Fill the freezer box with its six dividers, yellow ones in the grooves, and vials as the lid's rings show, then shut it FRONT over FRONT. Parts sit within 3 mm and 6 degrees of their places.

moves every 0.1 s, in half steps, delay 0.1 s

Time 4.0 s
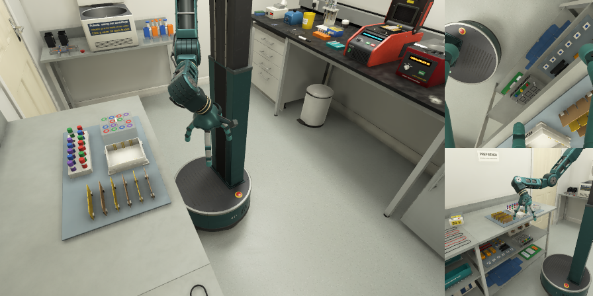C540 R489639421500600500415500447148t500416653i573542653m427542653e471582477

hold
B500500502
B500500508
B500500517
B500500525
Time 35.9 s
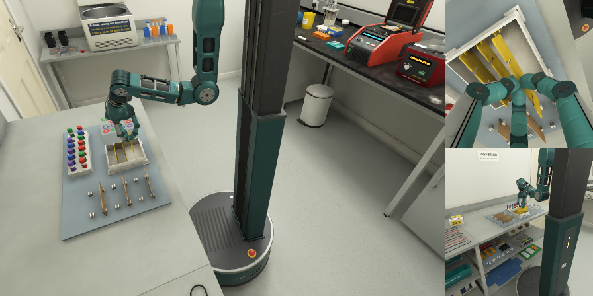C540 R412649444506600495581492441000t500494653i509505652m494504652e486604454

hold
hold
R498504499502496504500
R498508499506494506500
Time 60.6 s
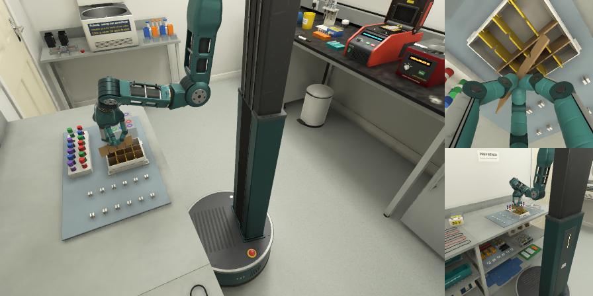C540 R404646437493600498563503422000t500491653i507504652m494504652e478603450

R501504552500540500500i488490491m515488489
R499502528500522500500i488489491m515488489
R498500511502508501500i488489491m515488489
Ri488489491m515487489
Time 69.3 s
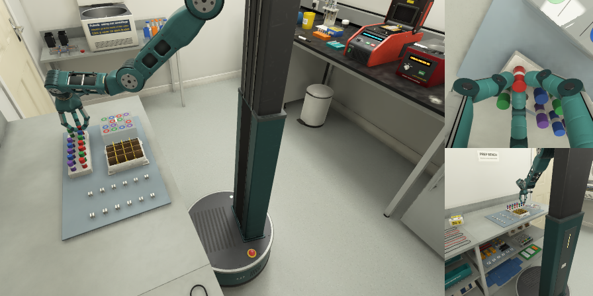C540 R352655472500600500549500413015t500485653i514508654m487508654e427592456

R500500500t500507496i490494494m510494494
R500488500t500509495i488493493m512493493
R500472500t500509496
R500448500i489494494m511494494
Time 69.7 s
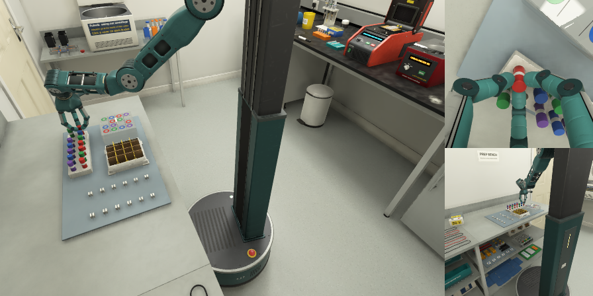C540 R352654472500600500549500413013t500485652i513508652m488507652e427592456

R501430498
R501432498
R505448496
R523470486501496498500
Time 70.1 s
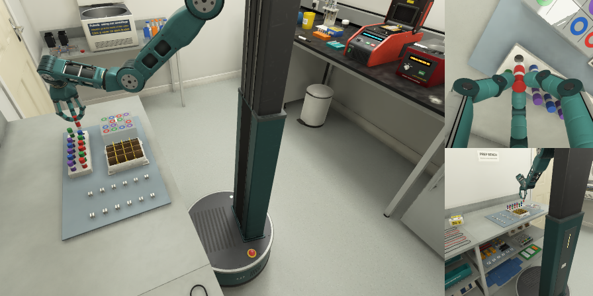C540 R352640472499600500549500413013t500485652i513508652m488507652e427592455

R544490473501492498500
R570500458500490500500
R588502448500486500500
R597500444500484500500
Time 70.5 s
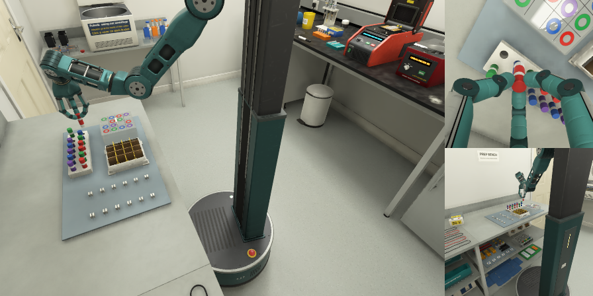C540 R364638465499600500554501416013t500485652i513508652m488507652e439603452

R598500443499486497500
R596504442499486497500
R595506441499484497500
R590508445499486497500
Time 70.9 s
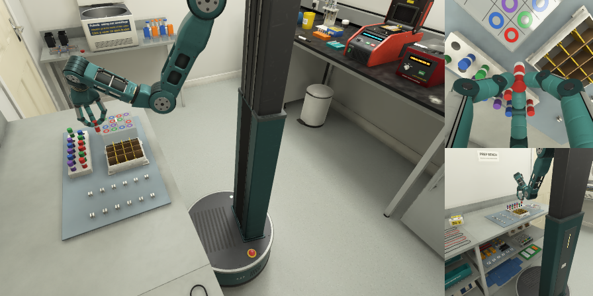C540 R383638453499600500562501422013t500485652i513508652m488507652e452611449

R580508453500488500500
R555506468500492500500
R529504483499496497500
R511502493
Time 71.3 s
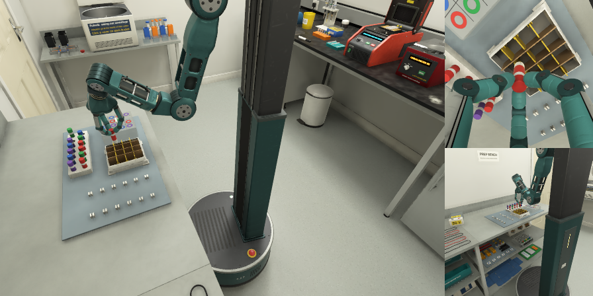C540 R400639443499600501569501428013t500485652i513508652m488507652e467616447

hold
hold
hold
R500528500
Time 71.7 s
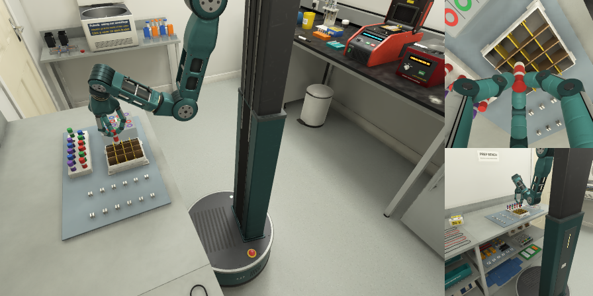C540 R401640443500600500570500428013t500485652i513508652m488507652e467616447

R498558499
R498566499
R500558500
R500542500
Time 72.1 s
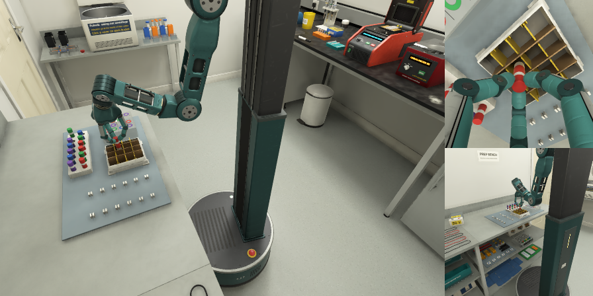C540 R401649442501600501570500428013t500485652i513508652m488507652e470617449

R500524500
R500508500
R500502500
hold
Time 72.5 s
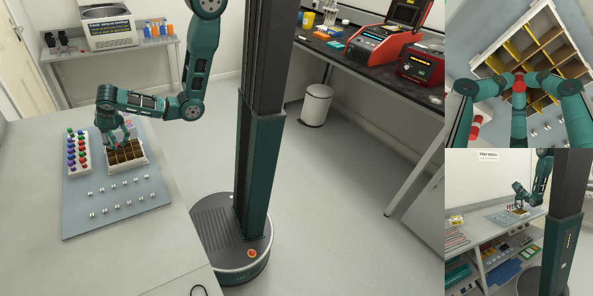C540 R401655442500600500570500428013t500485652i513508652m488507652e473617449

hold
R500502500500498500500t500504498i495496497m505497497
R500502500500496500500t500501500i499500500m501500500
Rt500499500i501500500m499500500
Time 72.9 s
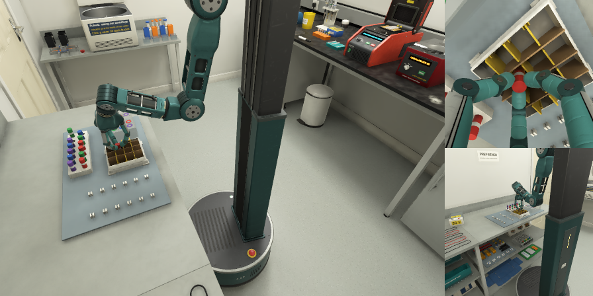C540 R401655442500600500570500429014t500485652i514508652m488507652e473618449

Rt500498500i501501500m499501500
Rt500498500i502501500m498501500
Rt500497500i502501500m498501500
Rt500496500i504502500m495503500
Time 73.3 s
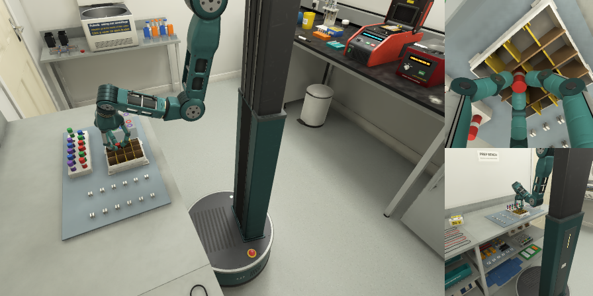C540 R401656442500600500571500429019t500482653i516509653m485508653e473618450

R500496500i502501500m496502500
R500484500
R499470502
R492468505499502502500
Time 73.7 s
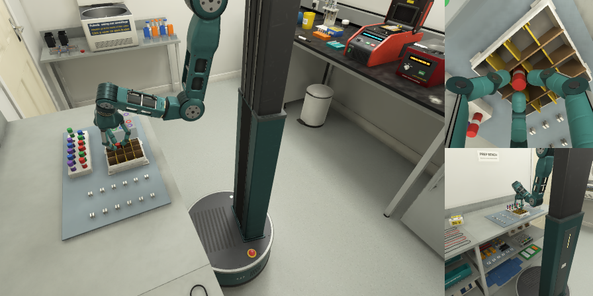C540 R401653442500600500571500429025t500479653i518510653m482510653e473617449

R480476509500506500500
R449488523500514500500
R417496536500522500500
R399500546500528500500
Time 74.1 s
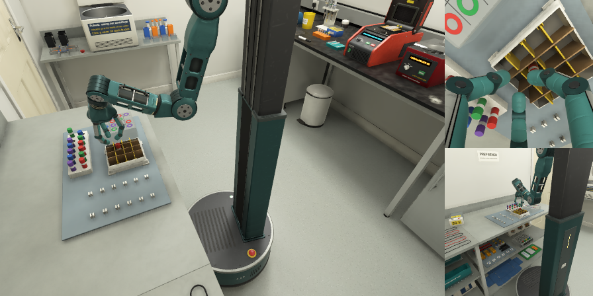C540 R390649447500600500563500423026t500479653i518510653m482511653e461614448

R392500551500532500500
R389498552500532500500
R390498550502532501500
R406498543501528503500
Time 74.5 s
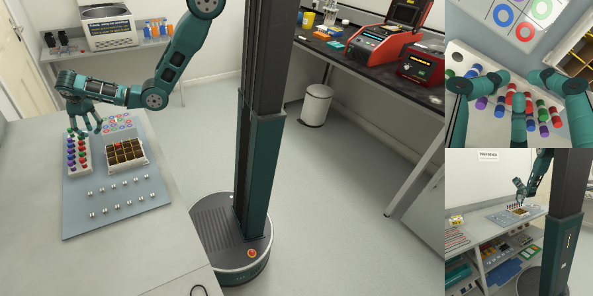C540 R369649457501600500546499411026t500479653i518510653m482511653e444606449

R425502534501522503500
R458516519501512503500
R484528507
R499530502
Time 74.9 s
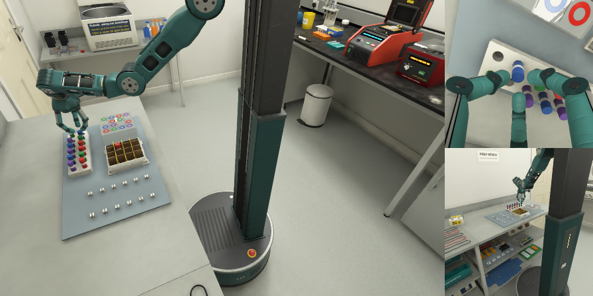C540 R356652463500600500533500406026t500479653i518510653m482511653e428593451

R500522500
R501512498
hold
hold
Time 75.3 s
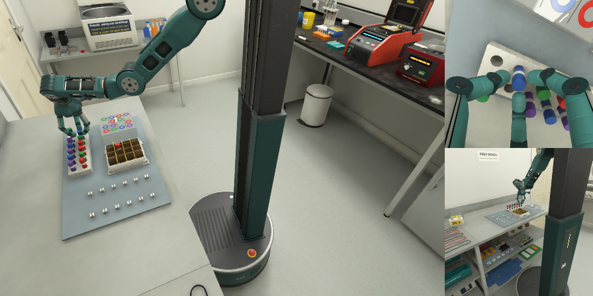C540 R356655463500600500533500406026t500479653i518510653m482511653e428593451

hold
R502502501t500505500i496497500m505497500
hold
Rt500505500i495497500m505497500
Rt500505500i495497500m505497500
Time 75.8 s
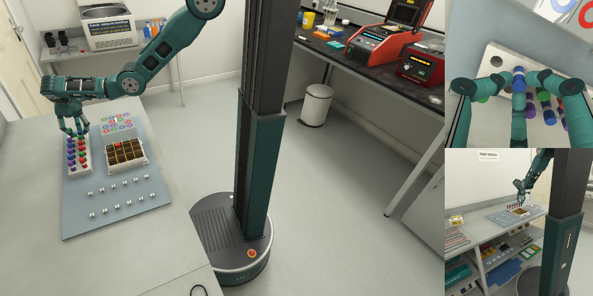C540 R356656464499600500533500406017t500483653i515509653m485508653e428593451

Rt500501499i499499499m502499499
Rt500504498i495497497m506497497
R500502500t500507496i491495494m509495494
R500498500t500509495i488493493m512493493
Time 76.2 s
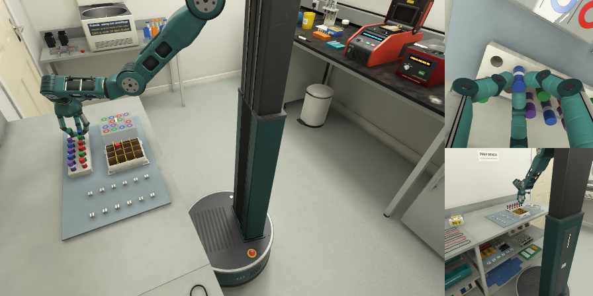C540 R356656464500600500533500406015t500484652i513508652m487508653e428593451

R500486500t500509496i489494494
R500470500m511494494
R500444500
R500424500
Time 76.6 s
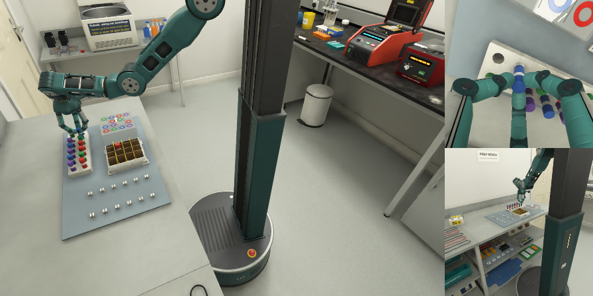C540 R356651464500600500533500406013t500485652i513507652m487507652e428593451

R502432497
R510454492501498498500
R533476476501490498500
R558494455500482500500
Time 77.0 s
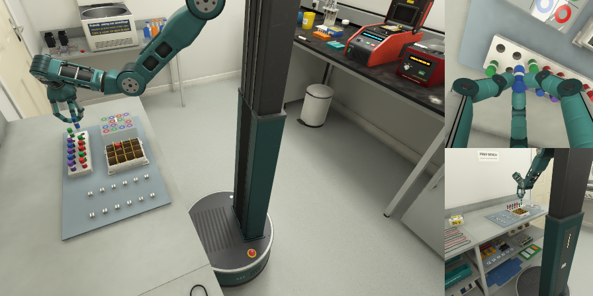C540 R357638462500600500535501406013t500485652i513507652m487507652e428593451

R581502437498476499500
R595500429499472497500
R599502426501472498500
R596504427500472500500
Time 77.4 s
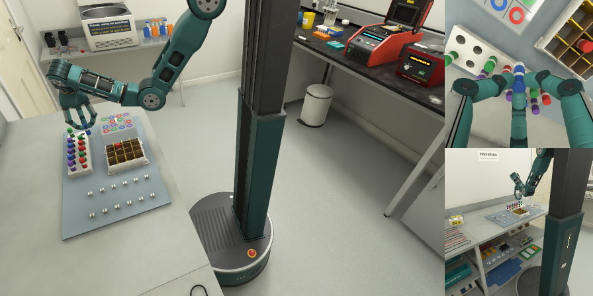C540 R378638446499600501554501416013t500485652i513507652m487507652e447607445

R591506431498472499500
R582508438499474497500
R558508455499482497500
R532504475500490500500
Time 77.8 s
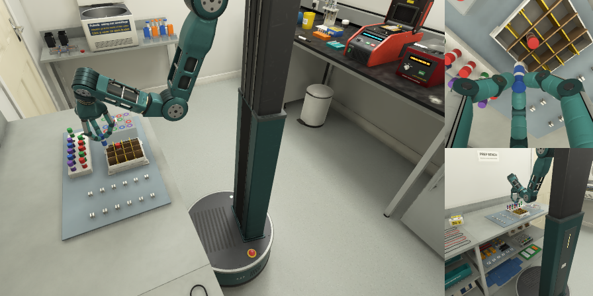C540 R395639434500600500568501427013t500485652i513507652m487507652e461614443

R512502488
R502502497498498499500
hold
hold
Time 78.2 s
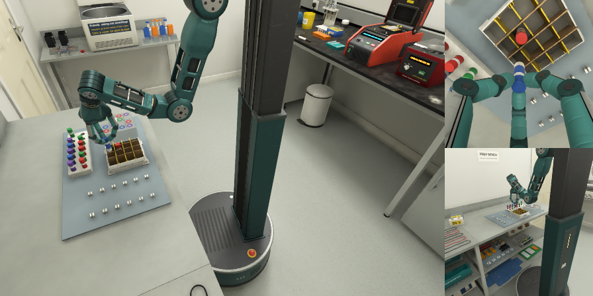C540 R397640432500600500570500429013t500485652i513507652m487507652e462614443

R500524500
R500548500499500502500
R499560502
R499560502
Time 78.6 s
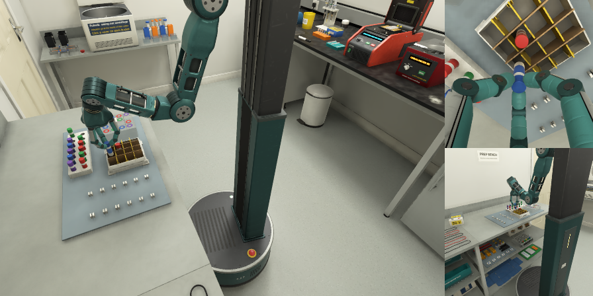C540 R397646432499600500570500429013t500485652i513507652m487507652e464615444

R500548500
R500530500
R500514500
hold
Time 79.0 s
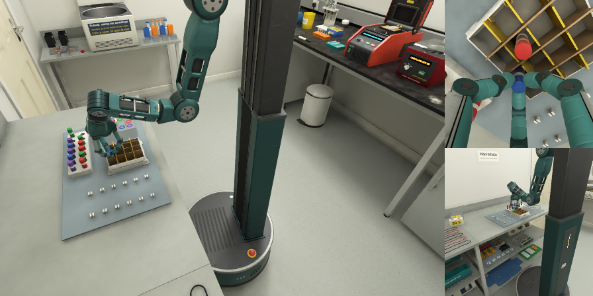C540 R397655432499600499570500429013t500485652i513507652m487507652e468616445

hold
R500500500500498500500t500504498i495497497m505497497
R500500500500496500500t500501500i499500500m501500500
Rt500499500i501500500m499500500
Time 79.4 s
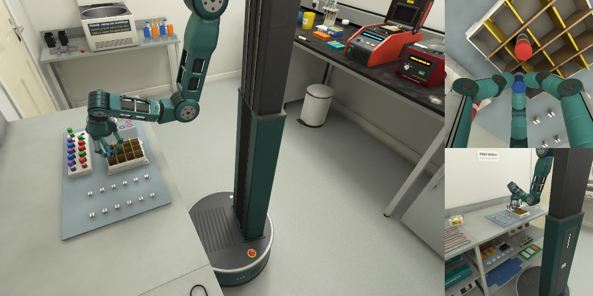C540 R397655432499600499571500429014t500485652i513508652m487508652e468616446

Rt500498500i501501500m499501500
Rt500498500i502501500m498501500
Rt500497500i502501500m498501500
Rt500497500i503502500m497502500
R498498499t500497500m497502500
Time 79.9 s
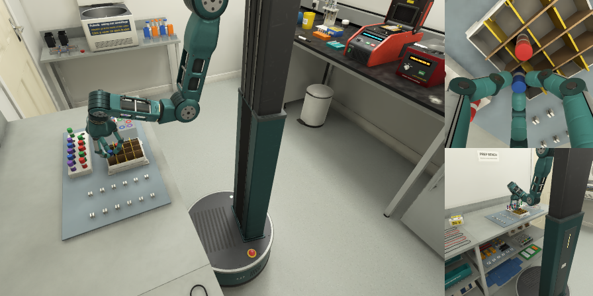C540 R397656432499600499571500430021t500481652i516509652m484509653e468616446

R500484500
R498470499i501501500
R490468497500498500500
R477476491500492500500
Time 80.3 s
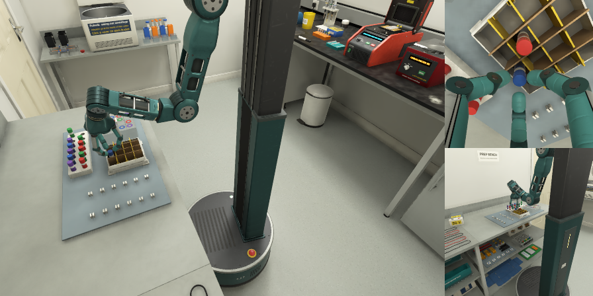C540 R396651432499600499571500430025t500479652i518510652m482510653e467616445

R445488476501482498500
R414496464501474498500
R409500461501474498500
R420504466500476500500
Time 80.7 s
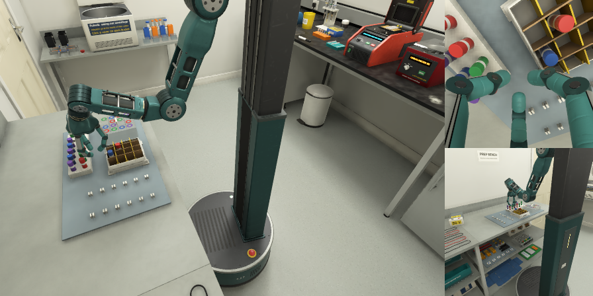C540 R383649426500600500581500441026t500479652i518510652m482511653e457612441

R451516480499484502500
R482528491
R498528499
R502522501
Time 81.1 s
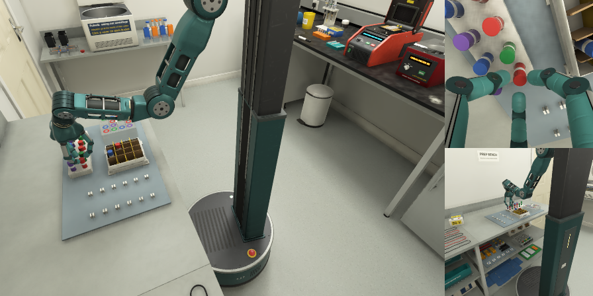C540 R374654422500600500586500449026t500479652i518510652m482511653e449607438

R500514500
hold
hold
hold
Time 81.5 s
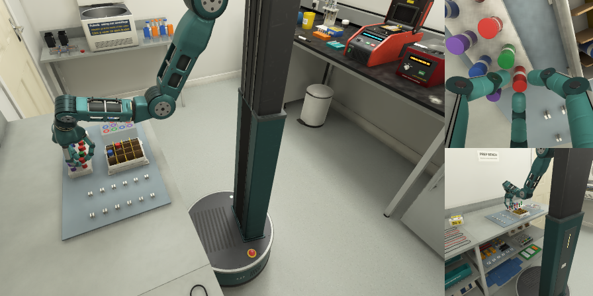C540 R374656422500600500586500449026t500479652i518510652m482511653e450608439

hold
hold
R502500501t500505500i496498500m505497500
R502502501
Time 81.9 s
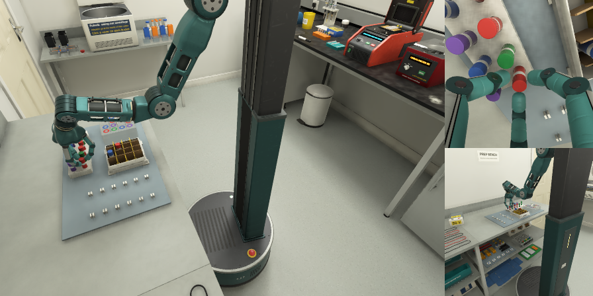C540 R374656423500600500586500449024t500480653i518510652m483510653e450608439

Rt500505500i496498500m505497500
Rt500505500i496498500m505497500
Rt500503500i496498500m503498500
Rt500502498i497498498m504498497
Rt500505497i493496496m508495495
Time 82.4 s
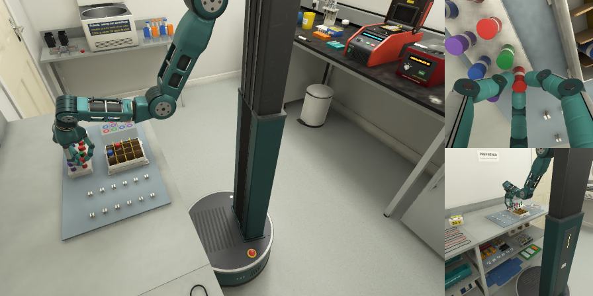C540 R374656423500600500586500449015t500485653i514508653m487508654e450608439

R500498500t500509495i489494493m512493492
R500486500m511494494
R500468500
R498442499i490494495
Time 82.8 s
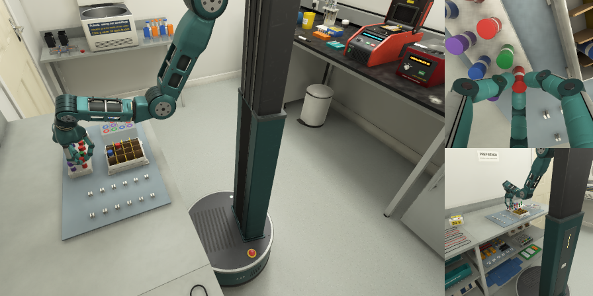C540 R374655423500600500586500449013t500486652i513508652m488507652e450608439

R501424498
R504432500
R513456501501498498500
R543478503501496498500
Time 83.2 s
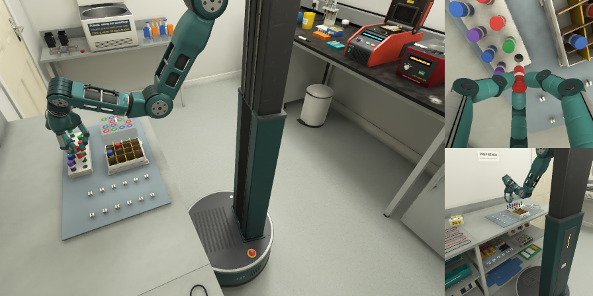C540 R375641423499600500586500449013t500486652i513508652m488507652e447606437

R576496506501492498500
R597506510500490500500
R601508510500490500500
R575506508
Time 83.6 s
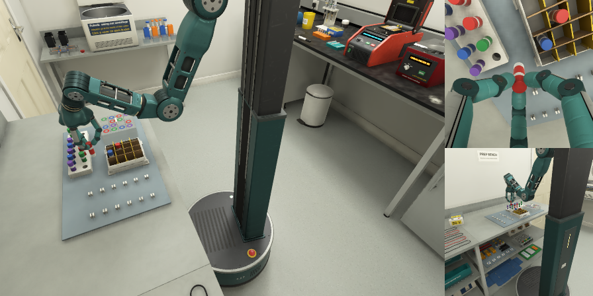C540 R389639424500600500588500453013t500486652i513508652m488507652e458612440

R541504506501496498500
R515502502
hold
hold
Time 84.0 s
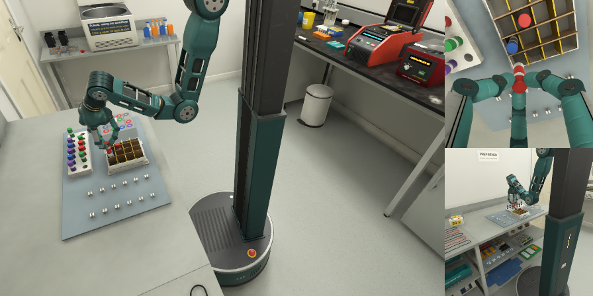C540 R400639425500600500590500457013t500486652i513508652m488507652e467615443

hold
R500528500
R500556500
R500566500501500498500
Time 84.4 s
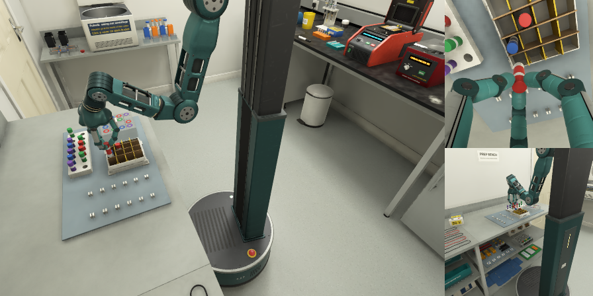C540 R400642425500600500590500457013t500486652i513508652m488507652e467616444

R500560500
R500544500
R500524500
R500510500
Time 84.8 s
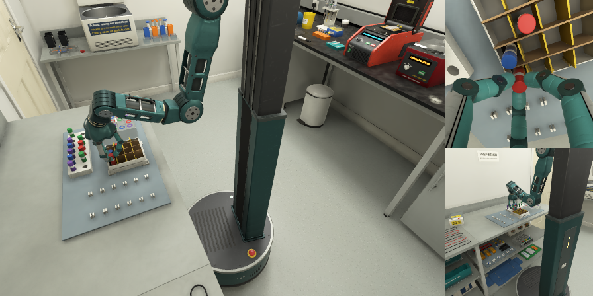C540 R400654425501600501590499457013t500486652i513508652m488507652e471617446

hold
hold
R500500500500498500500t500506498i492495496m508496496
R500500500500496500500t500502499i497498499m503498499
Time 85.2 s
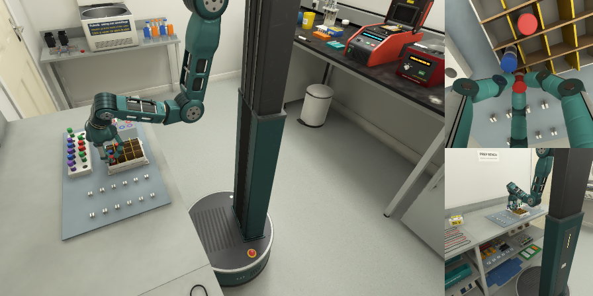C540 R400656425501600501590500457013t500486652i513508652m488507652e472617446

Rt500499500i501500500m499500500
Rt500499500i501501500m499501500
Rt500498500i502501500m499501500
Rt500498500i502501500m498501500
Rt500496500i503502500m497502500
R500498500i502501500m497502500
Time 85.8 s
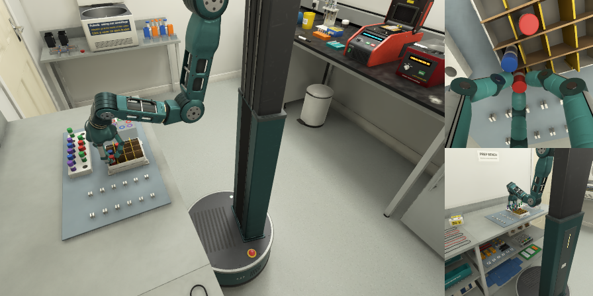C540 R400656425501600501591500458018t500483652i516509652m485508653e472617446

R500484500
R497470501t500499500m498501500
R491470499t500499500i501500500
R479476496
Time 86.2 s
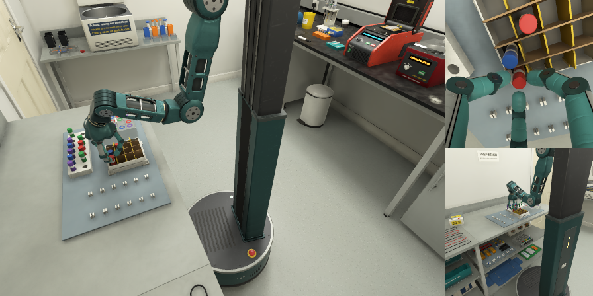C540 R400652425501600501591500458024t500480652i518510652m482510653e471617446

R448486489
R414496483499502502500
R393500479
R386500480
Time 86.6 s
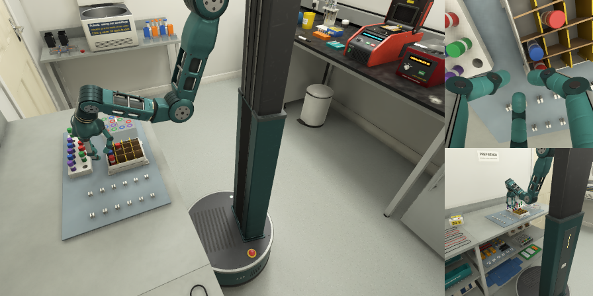C540 R386649422500600500590500457026t500479652i518511652m482511653e456611440

R399498481
R422502485499502502500
R456516492
R485528498
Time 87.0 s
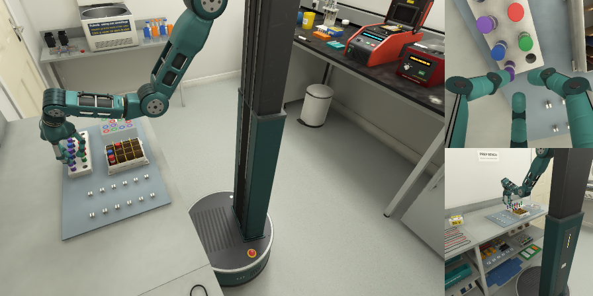C540 R368649419501600500590499457026t500479652i518511652m482511653e443603436

R498530499
R500522500
R500512500
hold
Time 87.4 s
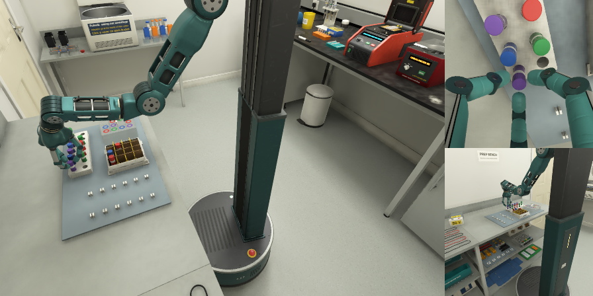C540 R365655419500600500590500457026t500479652i518511652m482511653e442603436

hold
hold
R503500499t500503500i498499500m503498500
R503502499t500505500i496498500m505497500
R500502500
